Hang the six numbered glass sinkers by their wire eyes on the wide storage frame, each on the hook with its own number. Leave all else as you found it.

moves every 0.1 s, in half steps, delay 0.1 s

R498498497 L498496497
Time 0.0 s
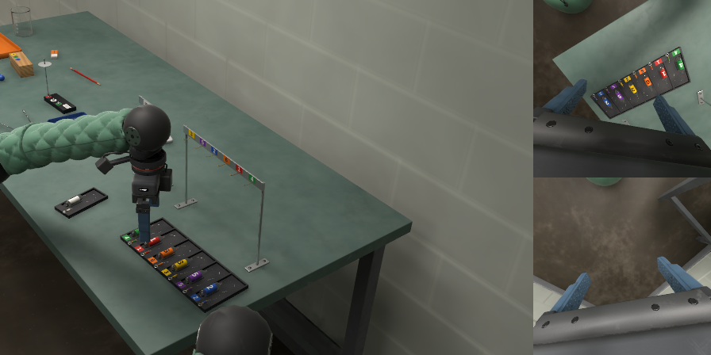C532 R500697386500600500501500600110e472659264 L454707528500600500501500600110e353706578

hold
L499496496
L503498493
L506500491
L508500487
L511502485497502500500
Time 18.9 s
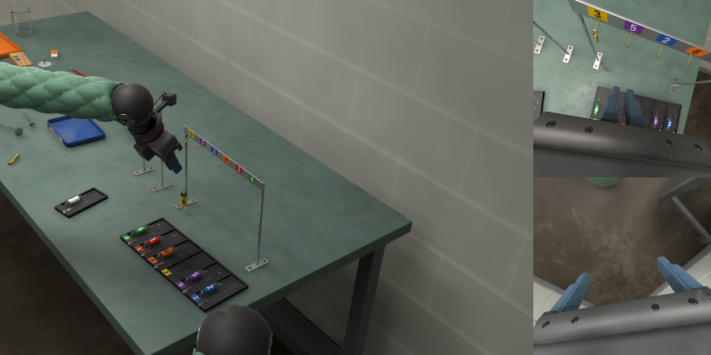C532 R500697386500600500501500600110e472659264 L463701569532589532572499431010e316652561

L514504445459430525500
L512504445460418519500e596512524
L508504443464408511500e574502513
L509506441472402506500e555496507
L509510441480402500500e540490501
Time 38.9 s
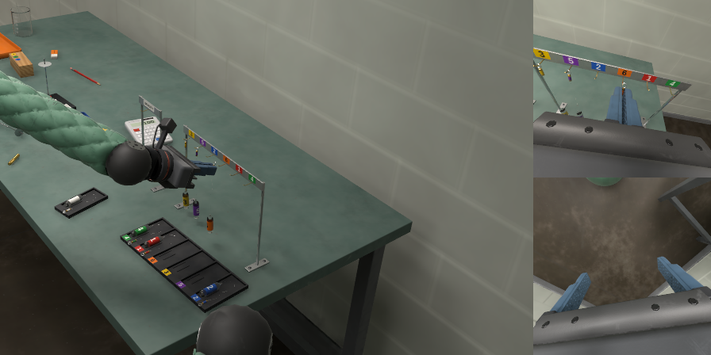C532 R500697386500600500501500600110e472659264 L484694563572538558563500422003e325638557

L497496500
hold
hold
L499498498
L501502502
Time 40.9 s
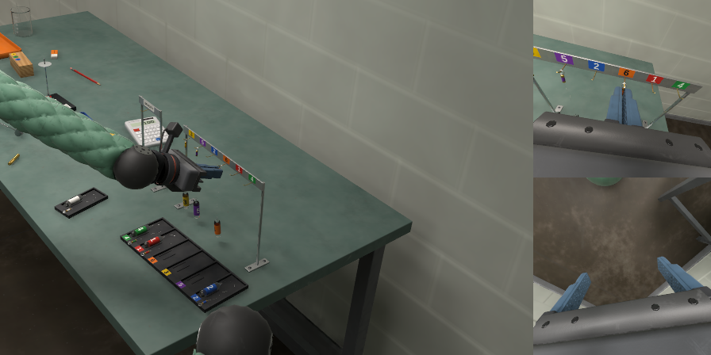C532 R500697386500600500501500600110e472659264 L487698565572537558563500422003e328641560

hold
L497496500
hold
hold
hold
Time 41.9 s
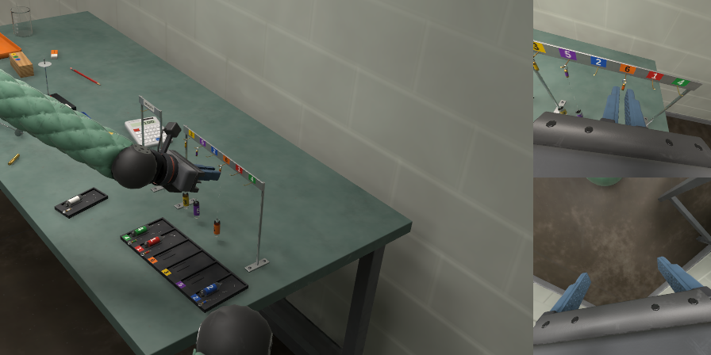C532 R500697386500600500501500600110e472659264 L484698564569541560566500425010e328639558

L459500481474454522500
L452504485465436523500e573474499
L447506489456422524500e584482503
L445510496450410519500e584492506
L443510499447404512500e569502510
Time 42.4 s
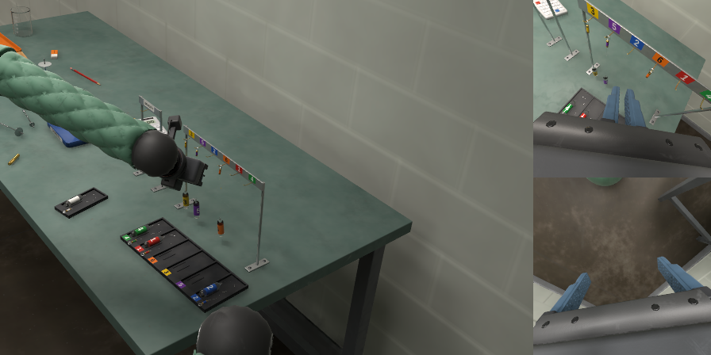C532 R500697386500600500501500600110e472659265 L473700560524570567595499468010e340630556

L440514499444400501500
L440516499447400492500
L440526499450398482500e485542523
L443534497455400476500e460538517
L445544496462398471500e440528506
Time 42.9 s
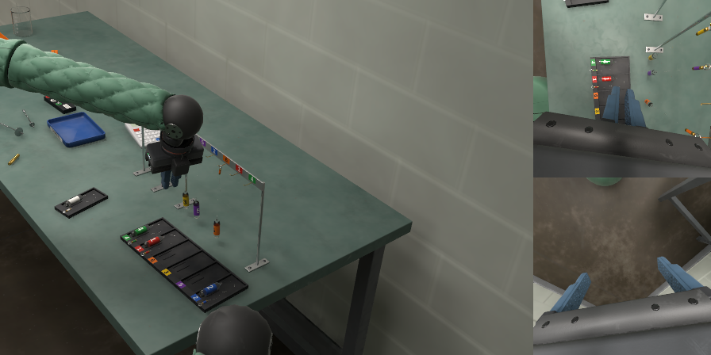C532 R500697386500600500501500600110e472659264 L459706561485595526583498555010e343635559

L445550496473400470500e432514495
L446556494484400475500e435494483
L449558495492400479500e451478474
L456558494498402487500e476468473
R499498498 L464558494500402493500e497464475
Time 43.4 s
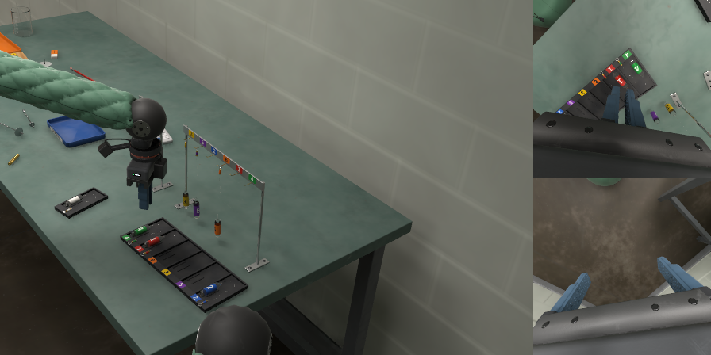C532 R500697386500600500501500600110e472659264 L445721560499600500506500600010e324635555

L474556494499412498500e517466483
L480550497500422500500
L488540497500438500500
L492530496500454500500
L496518498500470500500
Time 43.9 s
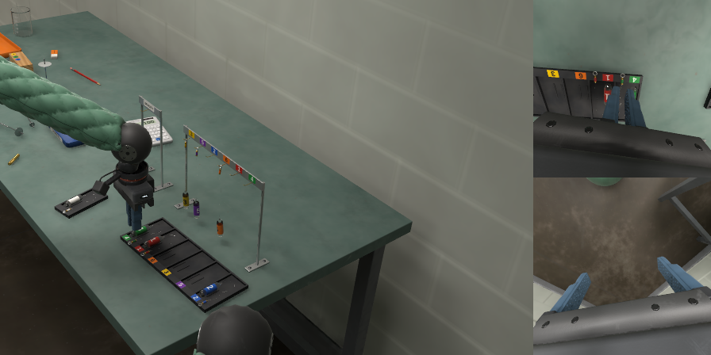C532 R500697386500600500501500600110e472659265 L440735559500600500440500580010e325625549

L499510498500484500500
hold
R497498500
hold
hold
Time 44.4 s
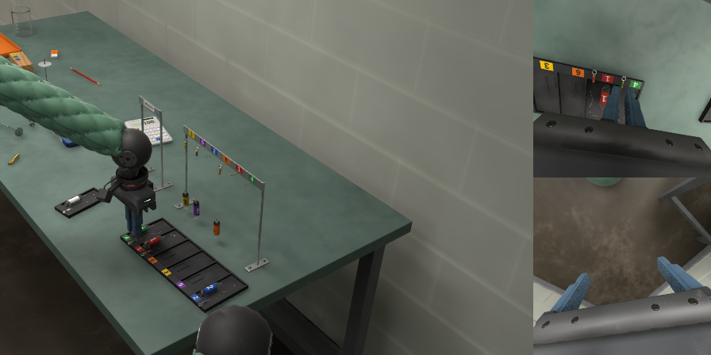C532 R500697386500600500501500600110e472659264 L440737559500600500432500573010e327624549

hold
hold
hold
L498504497
L498510497502498499500
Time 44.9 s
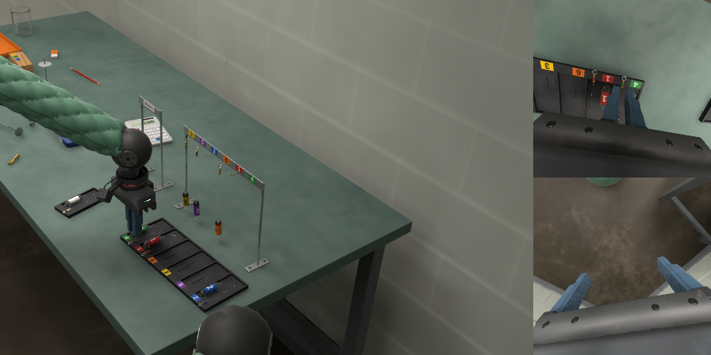C532 R500697386500600500501500600110e472659264 L440737559500600500432500573010e327624549

L497520500
L497524500
L498522497
L498514497
L497506500
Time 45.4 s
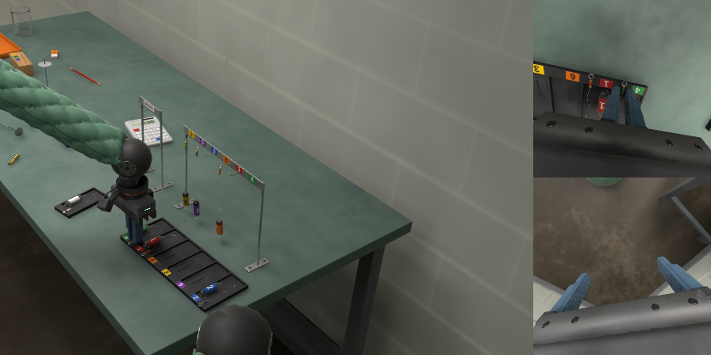C532 R500697386500600500501500600110e472659264 L440743559500600500431500573010e329625550

L497502500
hold
hold
L499496498500500500497
hold
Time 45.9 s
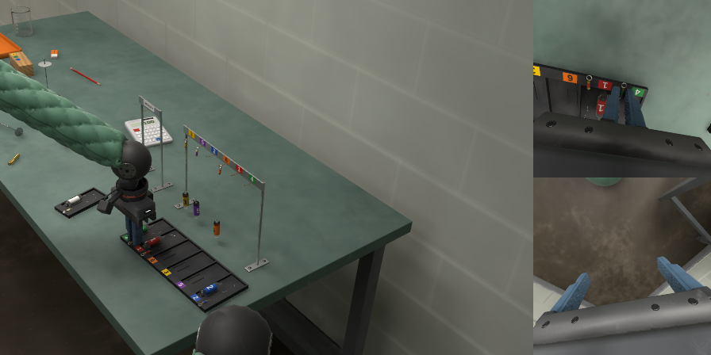C532 R500697386500600500501500600110e472659264 L440744559500600500432500573010e330626551

L499496498500500500497
hold
hold
hold
L498492497
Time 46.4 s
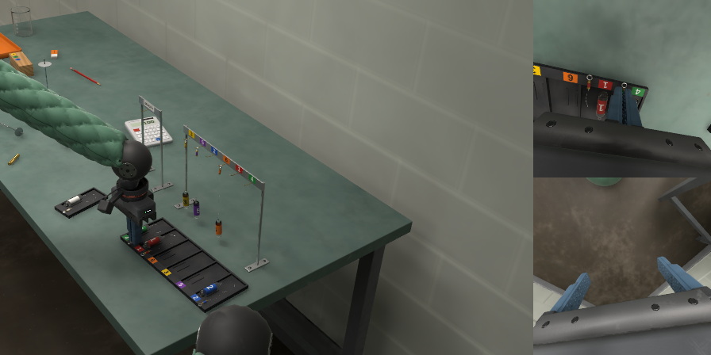C532 R500697386500600500501500600110e472659264 L440744559500600500431500573003e330626551

L497486500500500500507
L497476502
L496468505
L495456511e495492494
L495446514e494490492
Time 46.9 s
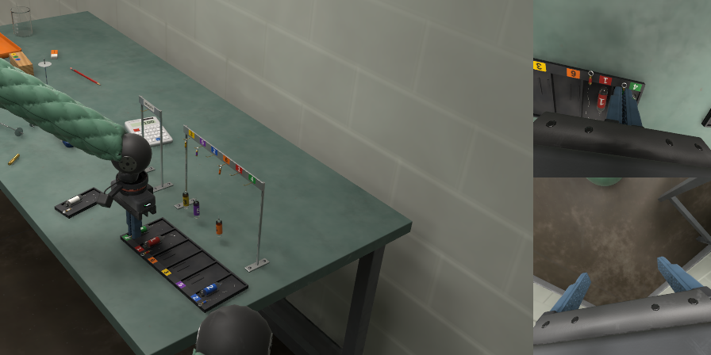C532 R500697386500600500501500600110e472659264 L440740560500600500432500573003e328625550

L493434515e487490489
L494428512e487490489
L491426511e486490488
L490426510500502500500e486490488
L489428505500508500500e486494491
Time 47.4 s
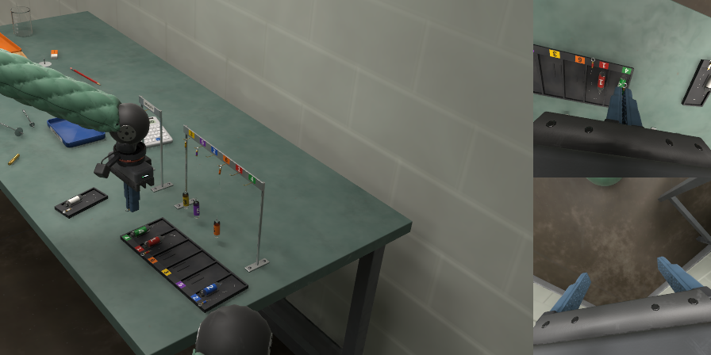C532 R500697386500600500501500600110e472659264 L439723564500600500432500573003e322621545

L490430503500514500500e485502496
L489434498500526500500e474538519
L491436494500538500500e473556532
R496496498 L497440492500552500500
L504446492500562503500
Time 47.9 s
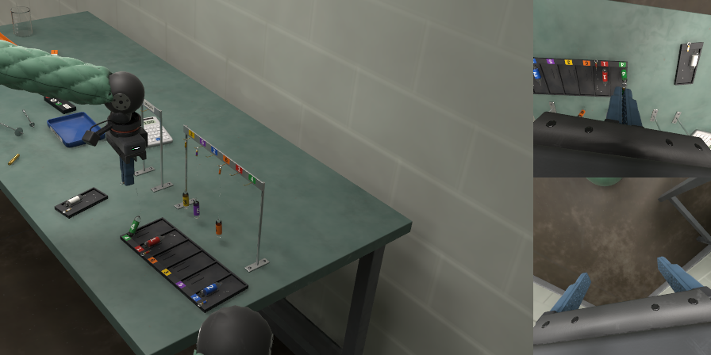C532 R500697386500600500501500600110e472659265 L437706564501600500450500587003e313626545

L519454486499576506500
L533460484500586510500e556522536
L549470479501592519500e584510538
L558476475505592524500e605514543
L566484472510590525500e615518543
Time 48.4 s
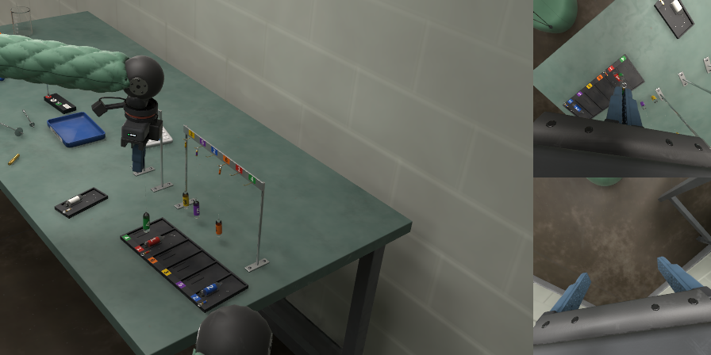C532 R500697386500600500501500600110e472659264 L445696560491600503523500597003e321633552

L566490472513580525500e617510531
L568492468520576525500e618498520
L568494468524572522500e611484503
L570494467528572522500e605472491
L577496466536580519500e598462478
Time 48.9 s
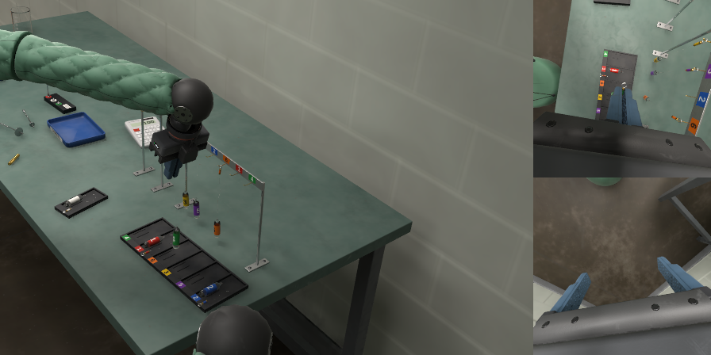C532 R500697386500600500501500600110e472659264 L464694553479593530582500558003e348632558

L586494465542588514500e586456472
L587494467549596506500e563464474
L580494471549596499500e531482485
L571496478547592490500
L561496485544586486500
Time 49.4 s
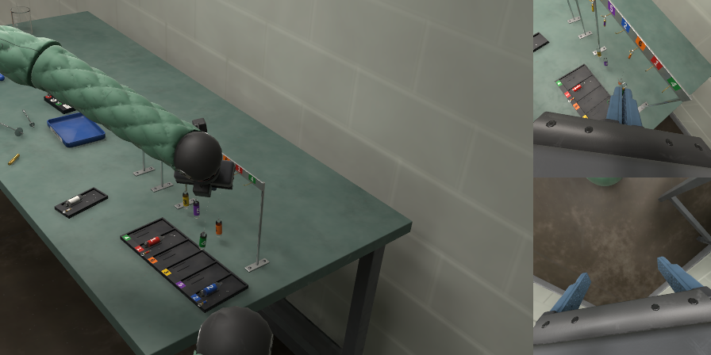C532 R500697386500600500501500600110e472659264 L486694545514570570598500481003e364623552

L549496492538576480500
L538496497531566478500
L524498502523552481500e453574544
L514498502517538483500e462570540
L508498501511526487500e477550526
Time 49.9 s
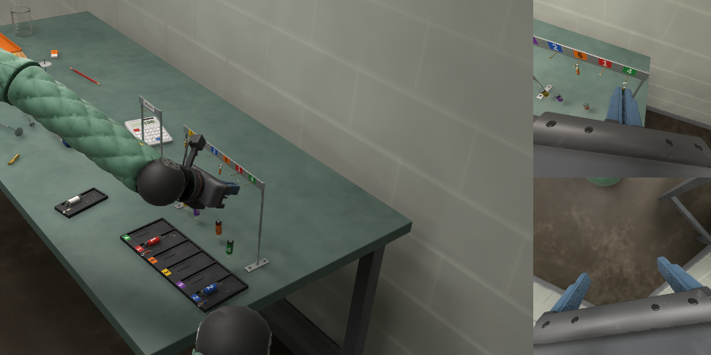C532 R500696386500600500501500600110e472659264 L497694544564544563570500429003e352634559

L504496502507514493500
L500496500504506495500
hold
hold
hold
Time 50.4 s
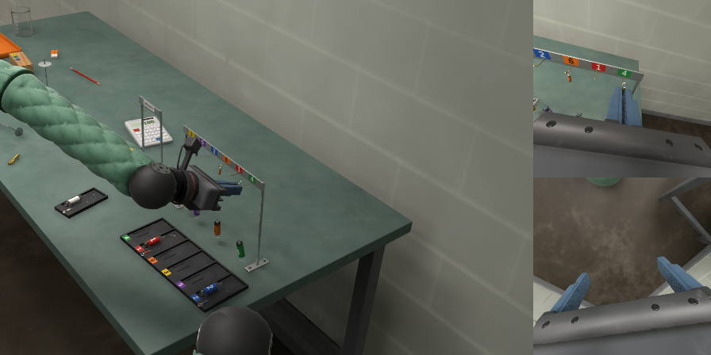C532 R500697386500600500501500600110e472659264 L498694545572537559563500422003e347640562

hold
hold
L500498500
L502502503
L504506505
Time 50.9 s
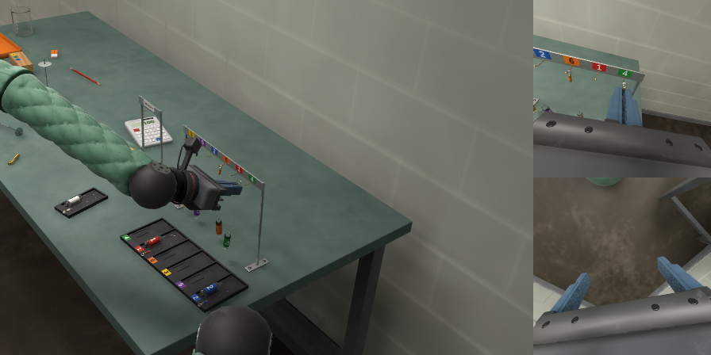C532 R500697386500600500501500600110e472659264 L498694545572537559563500423003e347640562

L506506505
L506506505
L505504504
L505504504
L504502502
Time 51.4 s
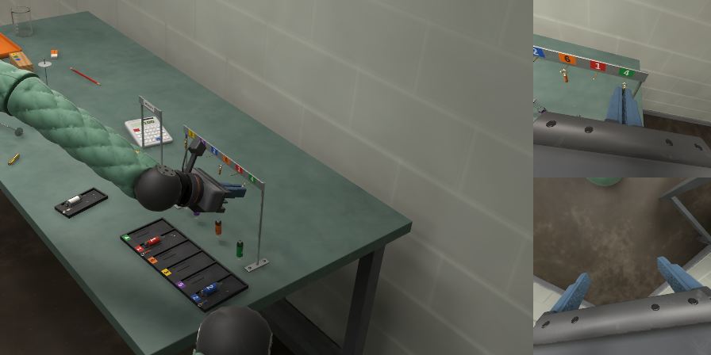C532 R500697386500600500501500600110e472659264 L500697547572537559563500423003e349642564

L501502502
L500498500
hold
L497496500
hold
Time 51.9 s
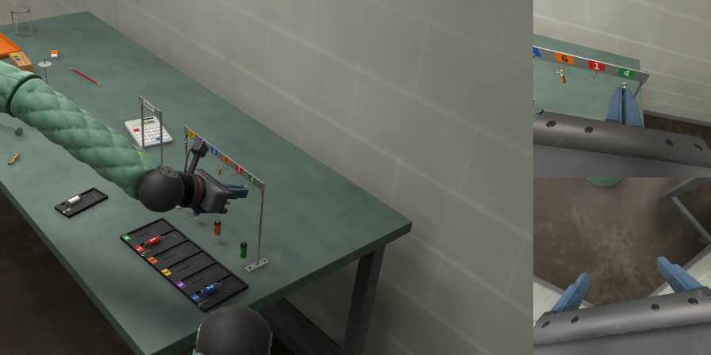C532 R500697386500600500501500600110e472659264 L501698548572537559563500423003e350643564

hold
hold
L498496497500500500510
L498496497500500500507
hold
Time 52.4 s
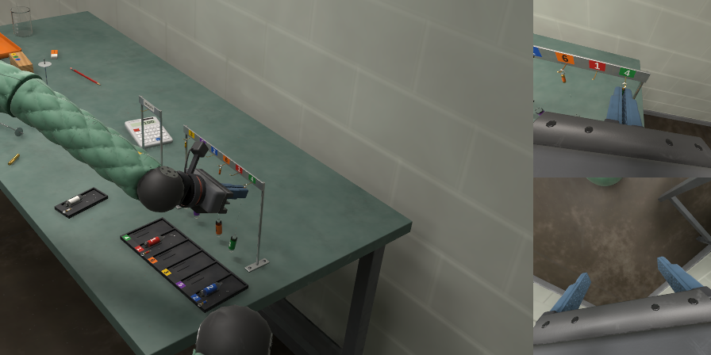C532 R500697386500600500501500600110e472659264 L501698548572537559563500423003e349643564

hold
hold
hold
hold
hold
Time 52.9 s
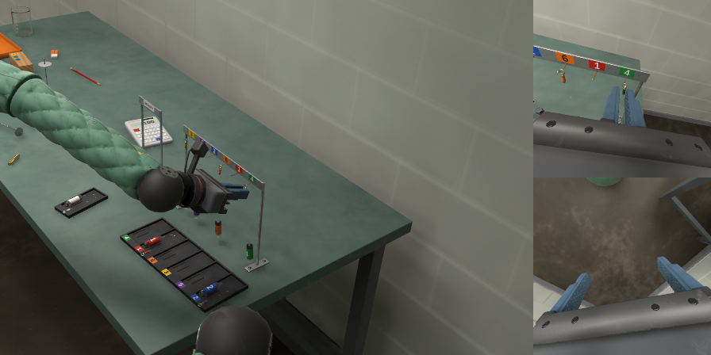C532 R500697386500600500501500600110e472659264 L501698548572537559563500423010e350643564

L495496496
L490496493500498503500
L482496486495492506500
L478496479489484513500
L473498473481470518500
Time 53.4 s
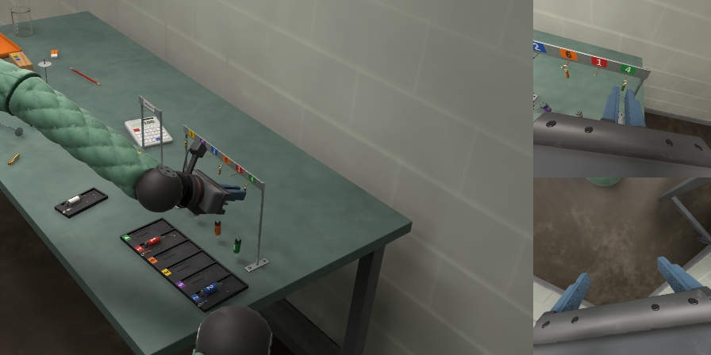C532 R500697386500600500501500600110e472659264 L499698546568541560566500425010e350642563

L473500470475456520500e575476490
L475504469471444521500e591486493
L477506472467438519500e597478484
L479506471463432517500e596464472
L478504466454418511500e599460466
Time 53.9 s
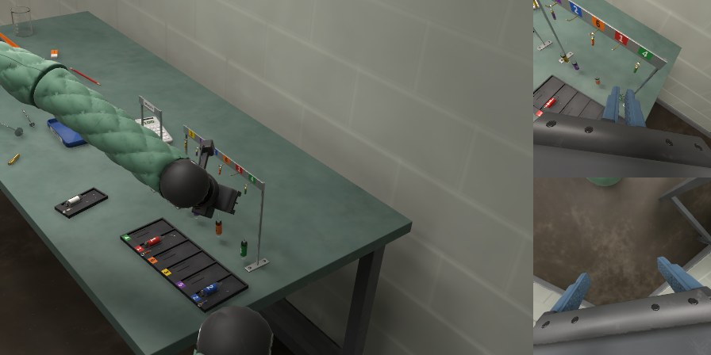C532 R500697386500600500501500600110e472659265 L493700539529567569592499462010e365636560

L482508461447408506500e587478474
L482514459444400498500
R497498500 L483522460446398490500
L482530461450400479500
L483538460457400472500
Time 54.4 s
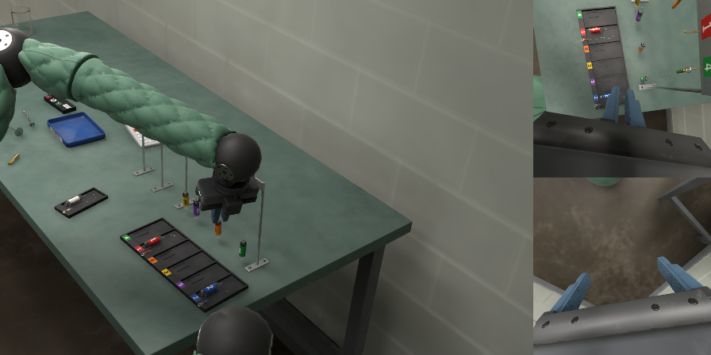C532 R500697386500600500501500600110e472659265 L489704529484593534590499544010e380633557

L484548457467398467500
L486552456478402469500
R499498496 L486558453486400473500e475536520
L489556458491402481500
L492558461497400490500
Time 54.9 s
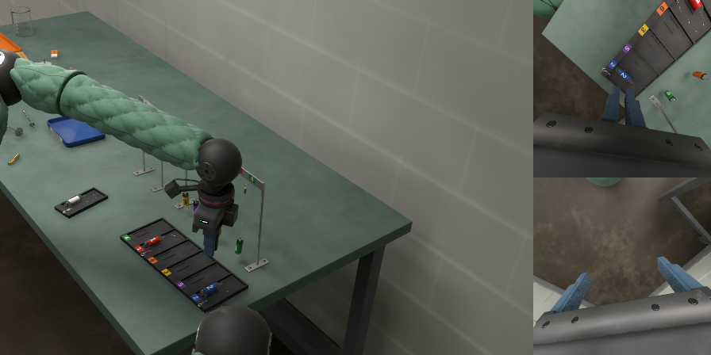C532 R500697386500600500501500600110e472659264 L486718518497600502520499598010e372648566

L492558469499404496500e521488492
L494554475500412497500e527494493
L494548482499426498500
L497536490499442498500
L496528495500456500500
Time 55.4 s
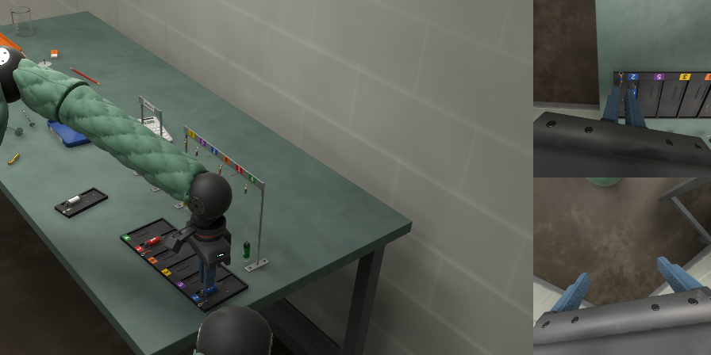C532 R500697386500600500501500600110e472659265 L485733512500600500445500584010e373646564

L498518497500474500500
L498506497500488500500
hold
hold
hold
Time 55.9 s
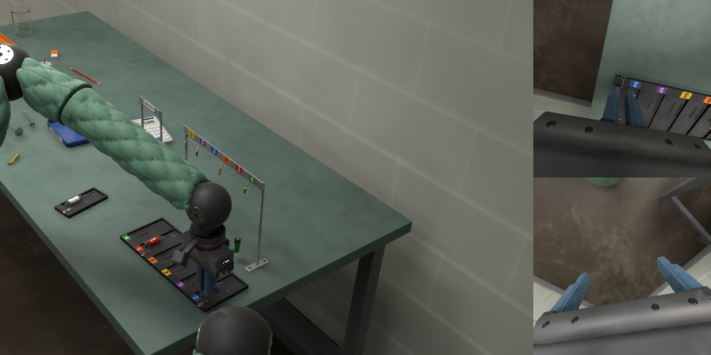C532 R500697386500600500501500600110e472659264 L485737511500600500432500573010e375644563

hold
hold
L499498498
L499504498
L496510498
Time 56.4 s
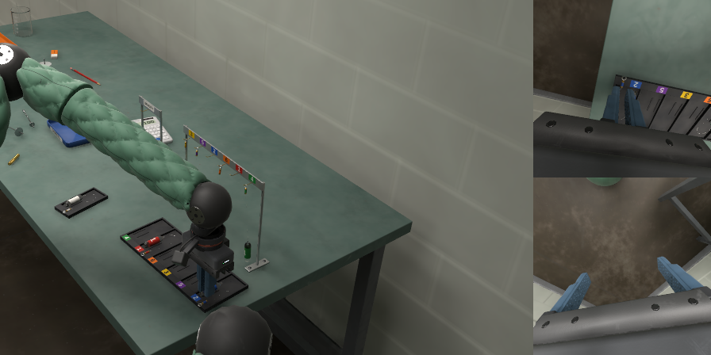C532 R500697386500600500501500600110e472659264 L485737511500600500432500573010e375644563

L496518498
L498524497
L498522497499500498500
L497514500
L497506500
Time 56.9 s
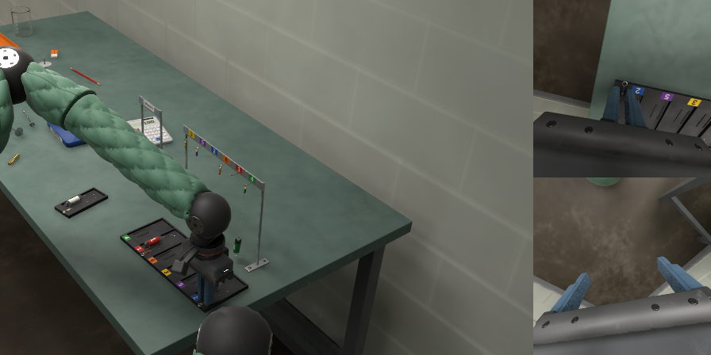C532 R500697386500600500501500600110e472659264 L485743511500600500432500573010e377646564

hold
hold
L497498500500498500497
L497498500
hold
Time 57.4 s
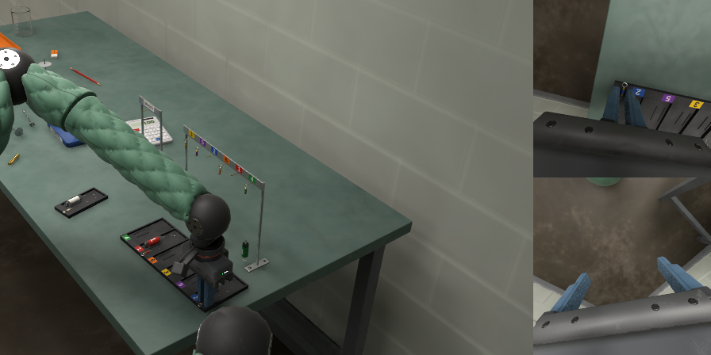C532 R500697386500600500501500600110e472659264 L485744511500600499431501573010e377646564

L497496500502500499497
hold
hold
hold
hold
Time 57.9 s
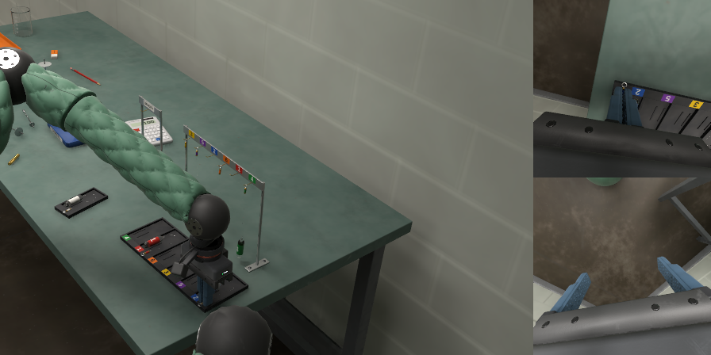C532 R500697386500600500501500600110e472659264 L485744511501600500431500573003e377646564

L498492497500500500507
L497486500
L497476502
L495468506
L495456511
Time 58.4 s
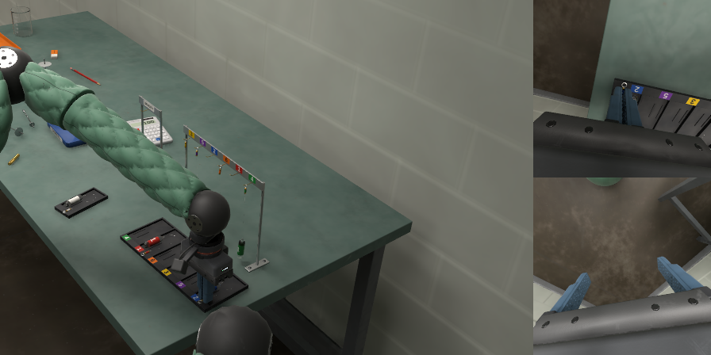C532 R500697386500600500501500600110e472659264 L484741512501600500431500573003e376646564

L495446514
L493436515
L492428513
L490428510
L490426510501502502500
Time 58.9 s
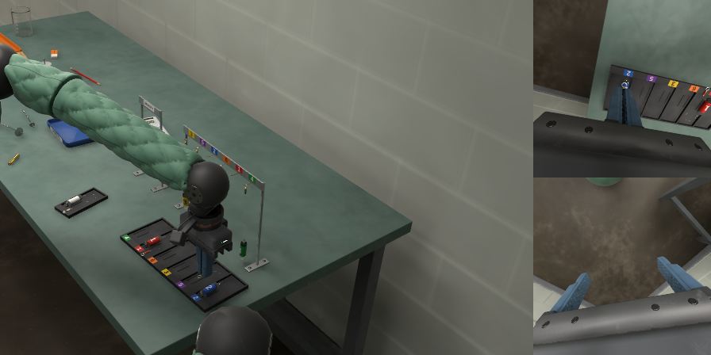C532 R500697386500600500501500600110e472659264 L483726516501600500431501573003e369644564

L489426505500508500500e493478490
L488430501500514500500e494484492
L489434498500526500500e498494497
L490438497500538500500
L491442501501550502500
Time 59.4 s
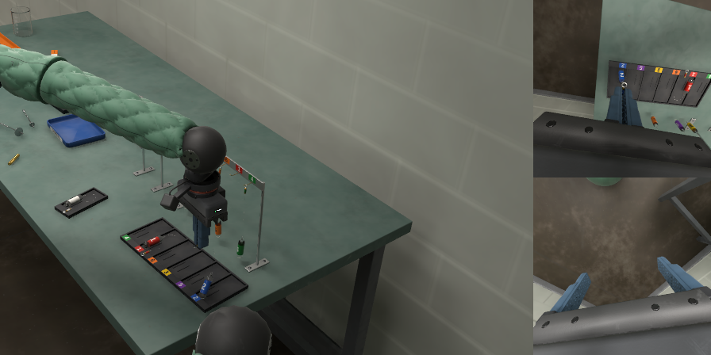C532 R500697386500600500501500600110e472659264 L481709517501600500443501582003e363640563

L489446508500562503500
L487454519499574506500
L485460533500586510500
L485468548503592518500
L485476558505594524500
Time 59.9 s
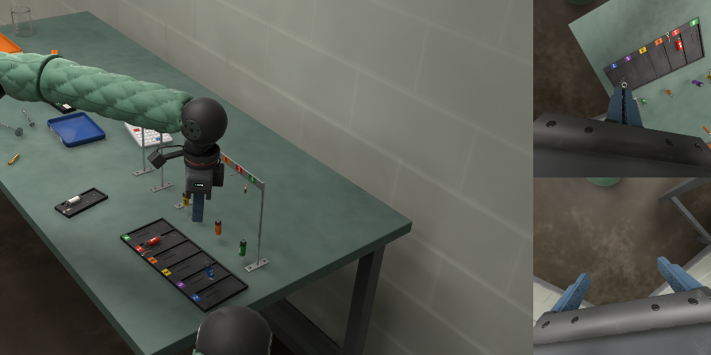C532 R500697386500600500501500600110e472659264 L478697522495600500505500600003e362647566

L484482566511596529500
L481488576521598532500
L479492584531596532500
L479492587538596529500e498470487
L481494586545596524500e471446477
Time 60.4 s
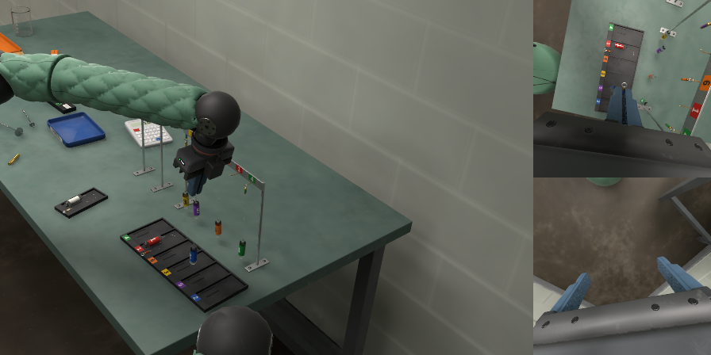C532 R500697386500600500501500600110e472659264 L475694542479594528580500560003e366648566

L483492579547594518500e448452479
L488492568547588508500e431436466
L493494559544582500500e416420452
L498492551543578494500e410422447
L501496546541576488500e405454458
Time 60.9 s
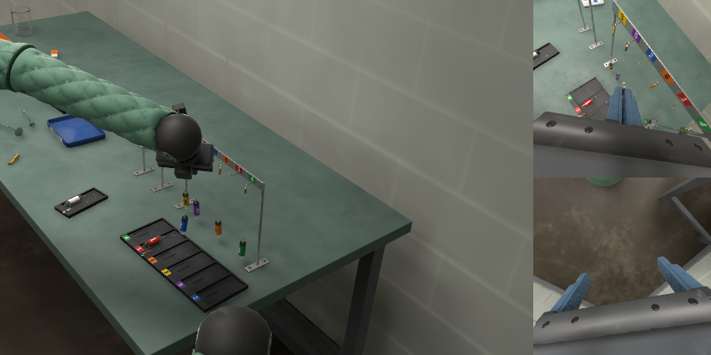C532 R500696386500600500501500600110e472659264 L472694561511572569599499485003e349633559

L503498542538574485500e400494478
L505498534531566482500
L509500526528560480500
L509500513521548482500
L508500504515534487500
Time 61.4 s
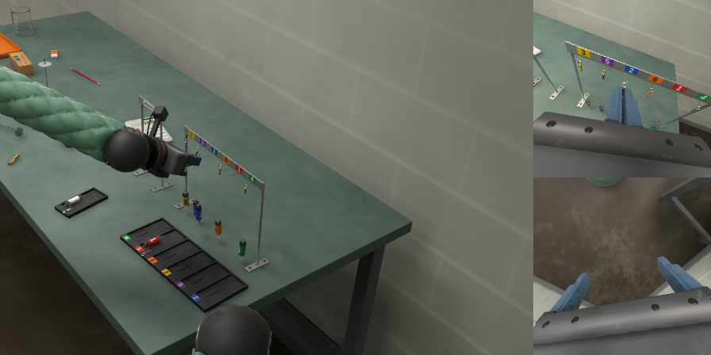C532 R500697387500600500501500600110e472659265 L474694571560545565574500432003e323632553

L504498499510522490500
L503498498505512494500
hold
hold
L497496500
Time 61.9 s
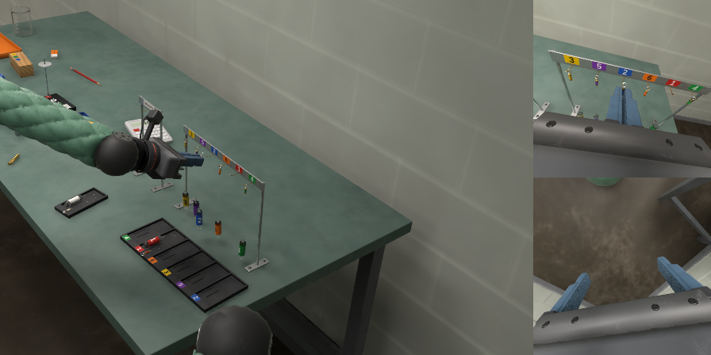C532 R500697386500600500501500600110e472659264 L476694572572537559563500423003e316637554

hold
hold
hold
L500498500
L501500502
